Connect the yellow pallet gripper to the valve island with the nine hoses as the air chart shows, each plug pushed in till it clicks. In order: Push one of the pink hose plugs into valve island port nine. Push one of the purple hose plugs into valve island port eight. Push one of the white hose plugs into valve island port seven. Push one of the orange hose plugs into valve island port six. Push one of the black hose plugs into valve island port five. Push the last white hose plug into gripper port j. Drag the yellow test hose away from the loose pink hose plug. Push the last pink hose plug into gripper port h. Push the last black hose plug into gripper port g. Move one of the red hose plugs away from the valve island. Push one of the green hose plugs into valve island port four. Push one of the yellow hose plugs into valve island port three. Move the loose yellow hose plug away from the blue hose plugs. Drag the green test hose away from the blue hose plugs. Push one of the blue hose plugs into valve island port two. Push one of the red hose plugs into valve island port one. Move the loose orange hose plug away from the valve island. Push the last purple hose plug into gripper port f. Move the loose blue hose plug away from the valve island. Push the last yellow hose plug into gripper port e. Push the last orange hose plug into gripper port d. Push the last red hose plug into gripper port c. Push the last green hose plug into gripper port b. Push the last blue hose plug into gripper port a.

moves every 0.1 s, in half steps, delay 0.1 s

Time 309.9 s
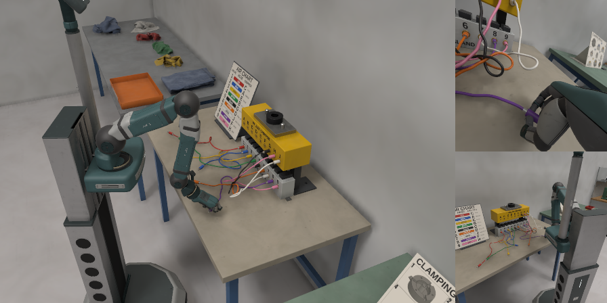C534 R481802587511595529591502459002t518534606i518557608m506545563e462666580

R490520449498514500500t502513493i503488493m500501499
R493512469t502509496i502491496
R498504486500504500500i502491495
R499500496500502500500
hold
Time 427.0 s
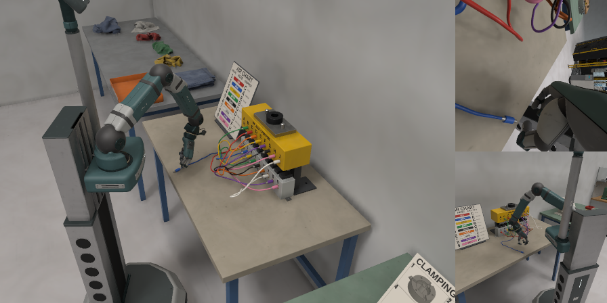C534 R438790664443581513519528406017t517524606i517570608m506544575e430664643

R487522508482494513500
R480538515471492521500
R476548518462490526500
R478550516464492526500
R483546511473494518500
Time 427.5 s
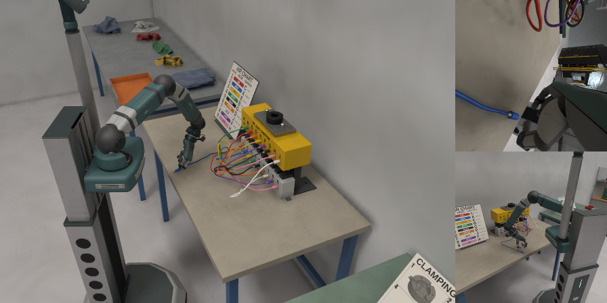C534 R433797666432573493522511403017t517524606i517570608m506544575e431682651

R490542504485496510500
R496536499495498505500
R502520498
R502506498
hold
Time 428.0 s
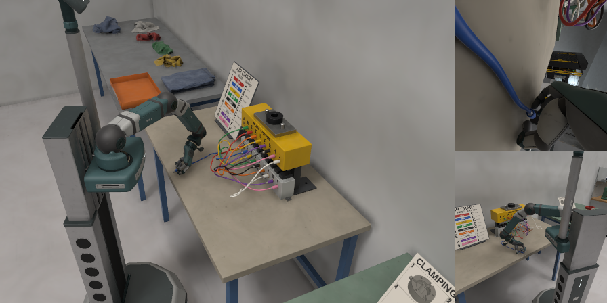C534 R431806667426564481524500403018t517524606i517570608m506544575e430701654

R500500500500500500500
hold
Rt500499501
Rt501504501i501495500
hold
Rt501504500i501495500
R500502498t501503500i501495500
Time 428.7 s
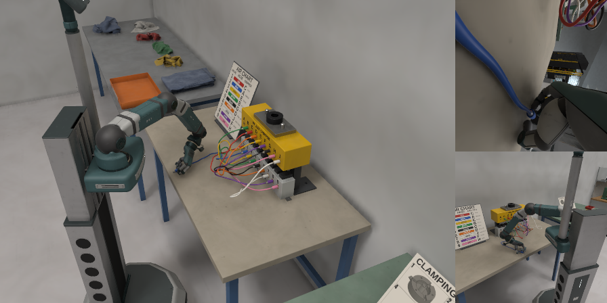C534 R431806667426565482524500403013t517527607i518566608m506544574e430701654

Ri500495500
Rt500502500i500495500
Rt500503500i500495500
Rt501503500i501495500
Rt501504500i501495500
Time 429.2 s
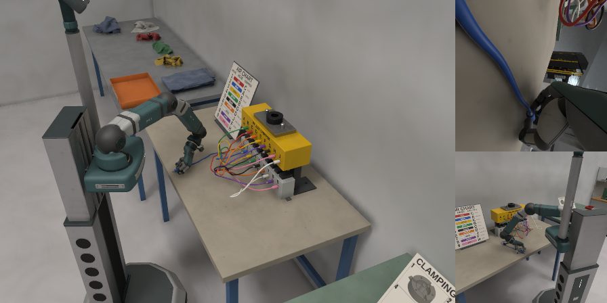C534 R431806667426565482524500403006t517531607i518561608m506544574e430701654

Rt501500500i500499500
Rt501507496i501492495m500500498
Rt502514492i503485491m500500497
R500498500t502520489i504481487m500500497
R500478500m500500497
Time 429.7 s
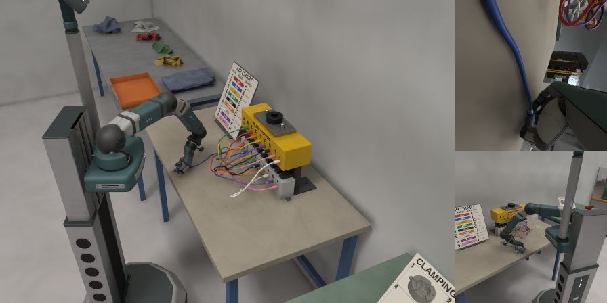C534 R431806667426565481524500403003t518533606i518559608m506544572e430701654

R500454500i504481487m500500497
R500442500t501515492i503484490m500500497
R500444498t501510495i502487493m500500497
R500466500i502488493m500500497
R500486500t500508496i502489494m500500497
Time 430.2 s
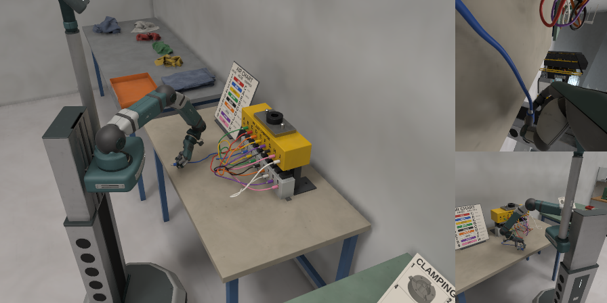C534 R431795667426565482524500403002t518534606i518559608m506544568e430691654

Rm500500497
R500500500m500500497
R502500502502500502500
R511494504511494508500m500501499
R522486509527488516500
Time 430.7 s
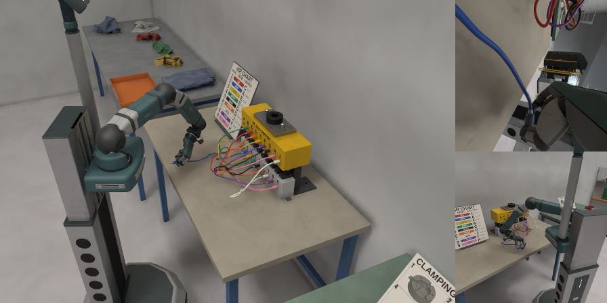C534 R431793667425564482525502403003t518533606i518558608m506544563e430689653

R537474517544478523500
R548466523557466530500
R557460528568454532500
R564456533573442529500t501511494i503487492
R564452537573434525500t501513493i503485490
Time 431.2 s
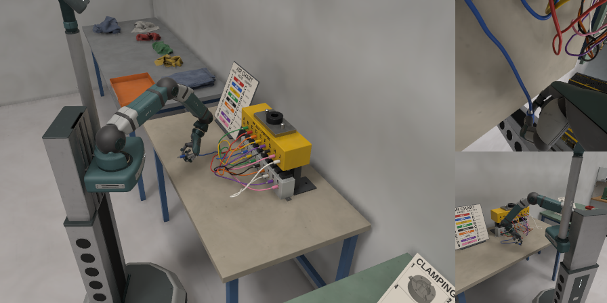C534 R442785673415551486544553428003t518533606i518558608m506545563e435677646

R562450535570428519500t501515492i504483489
R560450535565422512500t501517490i504482487
R556450536560418507500t501519489i504480486
R554450536555414502500t502520488i505479485
R554450534550410496500
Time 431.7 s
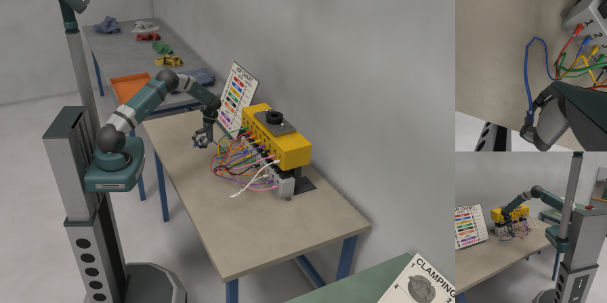C534 R459772682428556459558581509003t518533606i518558609m506545563e435666641

R553450530545408491500
R555454526540408486500
R556456524537406480500
R558460521532406473500
R558462519527408467500
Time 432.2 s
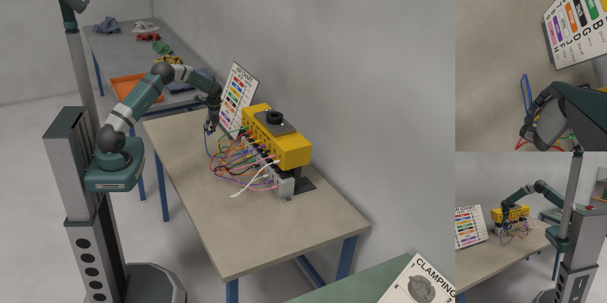C534 R474762688475579444532562572003t519533606i518558609m506545563e432658636

R559464515522408462500
R561466513518408457500
R561468513513412451500
R561470513508416446500t500517490i504482487m500501499
R560476511502422445500t500516491i504483488
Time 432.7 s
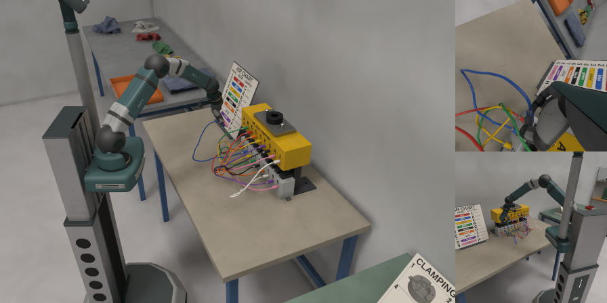C534 R495752694552581473475545586003t519533607i518558609m506545563e428647629

R556500511499440452500t500518489i504481486
R552526512498460464500t501520488i505480484
R542546512499480480500
R530550510
R515532506
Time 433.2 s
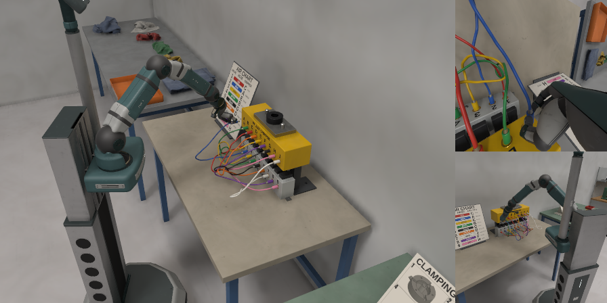C534 R509755699581559499460557572003t518533607i518558609m506546562e433652631

R504512501500500500500t501519489i505481485
Rt500515492i504484488
Rt499510494i503487491m500500499
Rt499509496i503489493
hold
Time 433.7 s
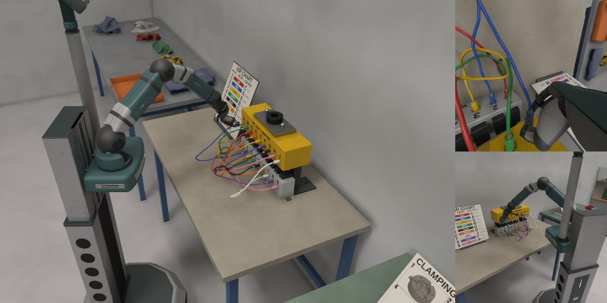C534 R510758699581559499460557572004t518533607i518558609m506546562e433653631

R502496500m500500501
R508494497500500498500
R510494496
R504496499500498498500
R500498500
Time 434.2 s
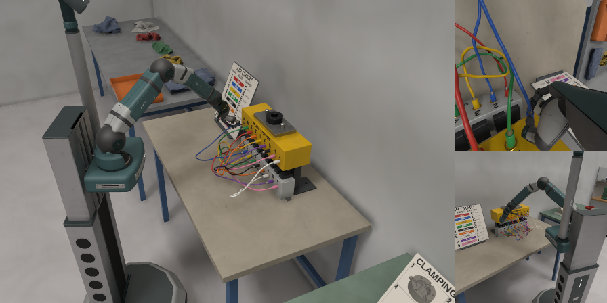C534 R512757699581558499460557572002t516534606i523557609m506546562e434653631

Rt503508497i498490493
hold
R502500500504502499500
R502500500510506496500
R502500500514508496500
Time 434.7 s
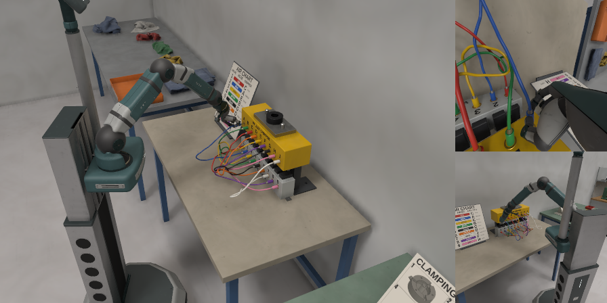C534 R512757699582557500461557573003t517534607i521558609m506546562e434653631

R502498500516510496500
R502500500517510495500
R500498502517508495500
R502498502512506496500
R509498505
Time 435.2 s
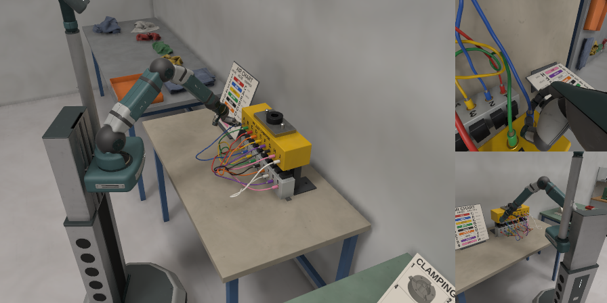C534 R512757699584554500469548582003t517533607i521558609m506546562e433652630

R511502504
R509502505
R509500505t501510495i500488492
R511502506t501512494i500487491
Rt501514493i502485490
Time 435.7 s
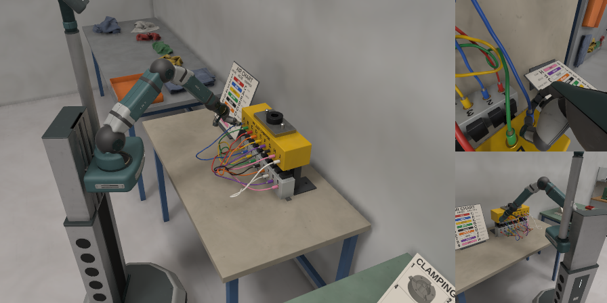C534 R514757700585553500470546584004t519533606i519558608m506546562e434654631

Rt500516492i502483489
Rt501518490i501482488
Rt501521488i504480486
hold
R504498501
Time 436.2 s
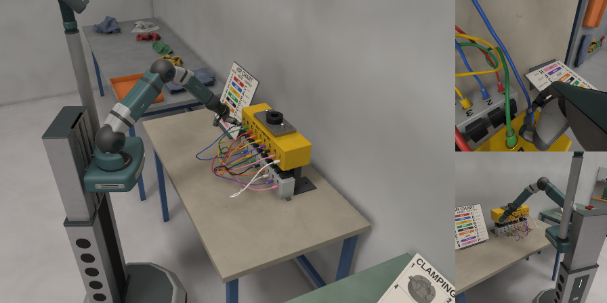C534 R514757700585553500470546583004t520533607i519558607m506546562e434654631

R498498498
R493498495502500500500
R487500494
R489500496t500518490i504483489
Rt500513493i503487492m500500499
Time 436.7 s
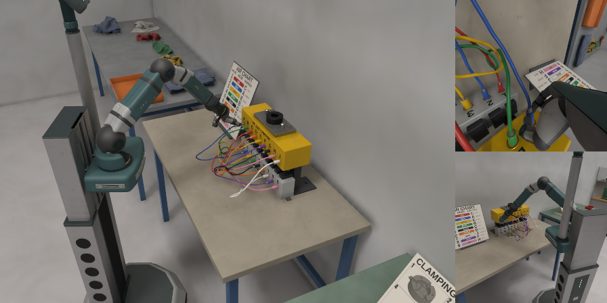C534 R512757699585553501470546584004t520533607i518558607m506546562e433652630

Rt499509495i502490494
hold
hold
hold
R498500500492498503500
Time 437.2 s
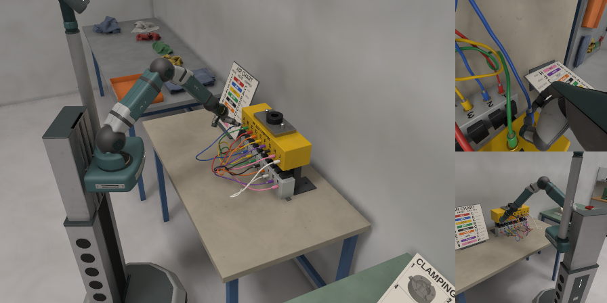C534 R512757699585553501470546584004t519533607i518558608m506546561e433652630

R500500502485494508500m500500501
R500500502481494509500
R500500502481492509500
R500502502483492509500
R502500502485494508500
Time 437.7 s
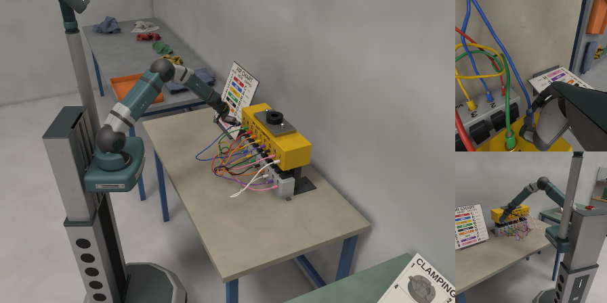C534 R512757700581559498462554575004t519533607i518558608m506546562e434654632

R507500503489496506500
R509500505
R509500505
R509498503
R509498503
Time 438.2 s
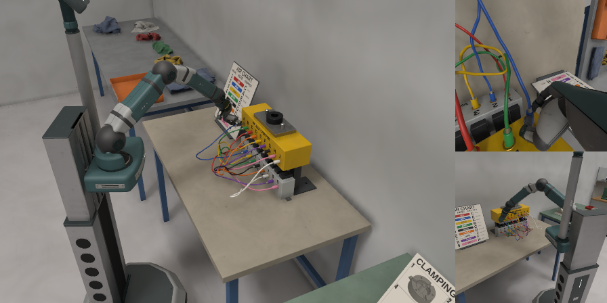C534 R513758701579561496459558570004t519533607i518558608m506546562e435656633

R507500503
hold
R502500502t498512494i502488493
Rt499514492i503486491
Rt499516491i503484490
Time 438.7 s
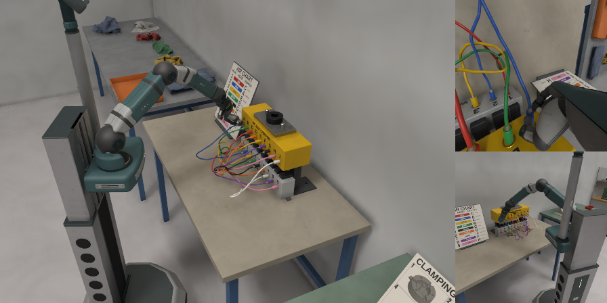C534 R514757701579561496459558570004t519533607i518558608m506546562e436657633

R504500501t500519489i504482488
R509500503t500521487i504480486
R513500506
R517498507
R520496509500500500500
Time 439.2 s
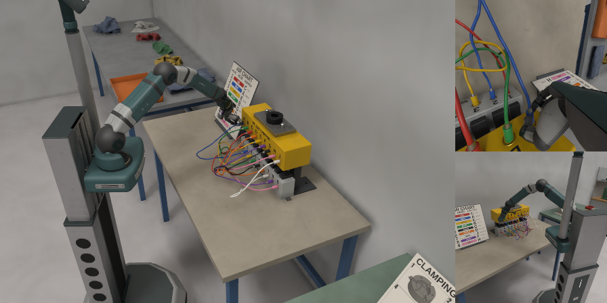C534 R516757701579561496459558570004t519533607i519558608m506546562e436658633

R522496511
R522496511
R519496507t501521487i504480487
hold
R513498504
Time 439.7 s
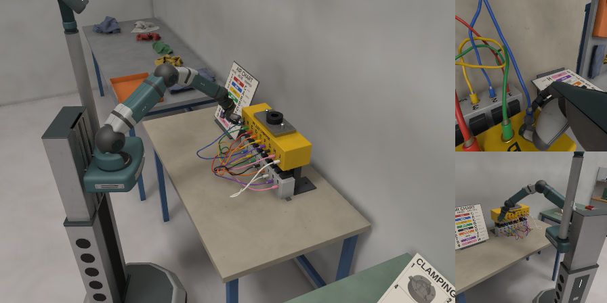C534 R517757702579561495459558570004t520533606i519558608m506546562e437660634

R506498501
R502498500
R500500498
hold
R500500498
